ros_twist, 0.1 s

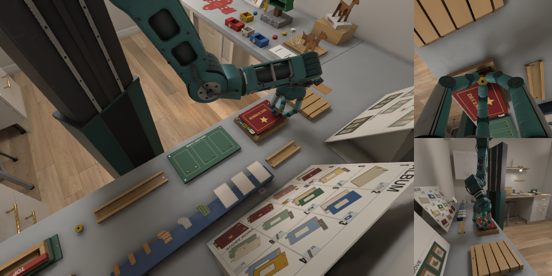R 365 336 55, 0 -1 -100, 19 -98 1, 14, tips 0 -16 152, 13 7 152, -13 8 152. Base. Camera 367 -233 607, -28 50 -82, 88 47 -1

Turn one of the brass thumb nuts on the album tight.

twist: {linear: {x: 0.000, y: 0.000, z: 0.000}, angular: {x: -0.03, y: 0.00, z: -1.86}}
gripper: {position: 0.000}
thumb: {thumb_x: 0.000, thumb_y: 0.000, thumb_z: 0.000}
index: {index_x: 0.000, index_y: 0.000, index_z: 0.000}
middle: {middle_x: 0.000, middle_y: 0.000, middle_z: 0.000}
cmd_vel: {linear: {x: 0.000, y: 0.000}, angular: {z: 0.00}}
